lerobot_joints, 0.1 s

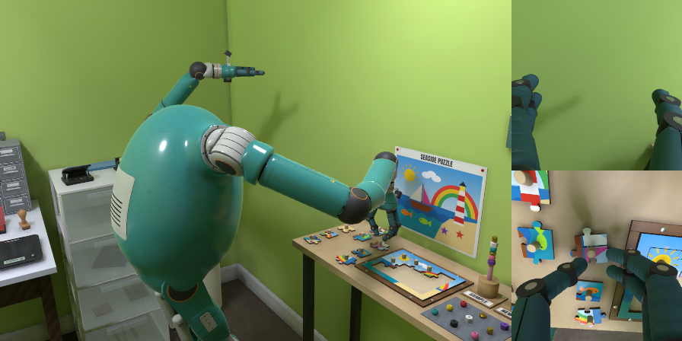R joints 56 51 -33 86 63 -100 114, 522 -300 51, 0 -1 -100, 16 -99 1, 21, tips 0 -20 145, 12 19 146, -12 19 146. L joints 18 79 46 131 -108 58 -58, 451 349 534, 96 -27 -7, -27 -96 2, 126, tips 0 75 145, 12 -74 147, -12 -74 147. Torso joints 462. Base. Camera -451 -1201 650, 48 83 -28, 86 -50 -3
{"right_j1.pos": 56.2, "right_j2.pos": 50.8, "right_j3.pos": -32.6, "right_j4.pos": 85.9, "right_j5.pos": 62.7, "right_j6.pos": -100.0, "right_j7.pos": 114.0, "right_grip.pos": 17, "right_thumb_x.pos": 0.0, "right_thumb_y.pos": -19.7, "right_thumb_z.pos": 145.4, "right_index_x.pos": 11.5, "right_index_y.pos": 18.6, "right_index_z.pos": 146.1, "right_middle_x.pos": -11.5, "right_middle_y.pos": 18.6, "right_middle_z.pos": 146.2, "left_j1.pos": 17.7, "left_j2.pos": 78.9, "left_j3.pos": 45.7, "left_j4.pos": 131.1, "left_j5.pos": -107.7, "left_j6.pos": 58.3, "left_j7.pos": -57.5, "left_grip.pos": 100, "left_thumb_x.pos": 0.0, "left_thumb_y.pos": 75.1, "left_thumb_z.pos": 145.4, "left_index_x.pos": 11.5, "left_index_y.pos": -74.1, "left_index_z.pos": 146.5, "left_middle_x.pos": -11.5, "left_middle_y.pos": -74.1, "left_middle_z.pos": 146.5, "t1.pos": 462.0, "forward.pos": 0.0, "left.pos": 0.0, "turn_left.pos": 0.0}

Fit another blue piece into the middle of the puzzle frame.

{"right_j1.pos": 56.5, "right_j2.pos": 49.9, "right_j3.pos": -33.2, "right_j4.pos": 85.6, "right_j5.pos": 62.9, "right_j6.pos": -99.6, "right_j7.pos": 111.7, "right_grip.pos": 17, "right_thumb_x.pos": 0.0, "right_thumb_y.pos": -19.0, "right_thumb_z.pos": 145.4, "right_index_x.pos": 11.5, "right_index_y.pos": 18.7, "right_index_z.pos": 146.0, "right_middle_x.pos": -11.5, "right_middle_y.pos": 17.9, "right_middle_z.pos": 146.1, "left_j1.pos": 17.7, "left_j2.pos": 78.9, "left_j3.pos": 45.7, "left_j4.pos": 131.1, "left_j5.pos": -107.7, "left_j6.pos": 58.3, "left_j7.pos": -57.5, "left_grip.pos": 100, "left_thumb_x.pos": 0.0, "left_thumb_y.pos": 75.2, "left_thumb_z.pos": 145.4, "left_index_x.pos": 11.5, "left_index_y.pos": -74.1, "left_index_z.pos": 146.5, "left_middle_x.pos": -11.5, "left_middle_y.pos": -74.1, "left_middle_z.pos": 146.5, "t1.pos": 462.0, "forward.pos": -0.3, "left.pos": 0.1, "turn_left.pos": 0.0}
